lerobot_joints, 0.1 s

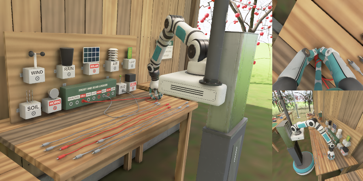R joints 35 62 80 150 -34 94, 538 -424 23, -7 -30 -95, 23 92 -31, 18, tips 0 -11 147, 12 -4 147, 6 9 148, -14 26 147, -18 -6 147. Torso joints 766. Base. Camera -370 1099 514, 58 -78 -25, -79 -61 6
{"j1.pos": 35.2, "j2.pos": 62.4, "j3.pos": 80.5, "j4.pos": 149.5, "j5.pos": -34.2, "j6.pos": 93.8, "grip.pos": 11, "thumb_x.pos": 0.0, "thumb_y.pos": -10.7, "thumb_z.pos": 147.2, "index_x.pos": 11.9, "index_y.pos": -3.7, "index_z.pos": 147.4, "middle_x.pos": 6.1, "middle_y.pos": 9.1, "middle_z.pos": 147.7, "ring_x.pos": -14.3, "ring_y.pos": 25.6, "ring_z.pos": 146.9, "little_x.pos": -18.0, "little_y.pos": -5.5, "little_z.pos": 146.9, "t1.pos": 765.5, "forward.pos": 0.0, "left.pos": 0.0, "turn_left.pos": 0.0}

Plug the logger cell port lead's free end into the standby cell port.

{"j1.pos": 35.2, "j2.pos": 61.9, "j3.pos": 80.8, "j4.pos": 149.1, "j5.pos": -34.7, "j6.pos": 94.4, "grip.pos": 1, "thumb_x.pos": 0.0, "thumb_y.pos": -4.7, "thumb_z.pos": 147.2, "index_x.pos": 4.9, "index_y.pos": -1.7, "index_z.pos": 147.4, "middle_x.pos": 2.1, "middle_y.pos": 2.1, "middle_z.pos": 148.7, "ring_x.pos": -16.5, "ring_y.pos": 23.0, "ring_z.pos": 146.3, "little_x.pos": -17.3, "little_y.pos": -6.0, "little_z.pos": 146.7, "t1.pos": 765.5, "forward.pos": 0.0, "left.pos": -0.1, "turn_left.pos": 0.0}
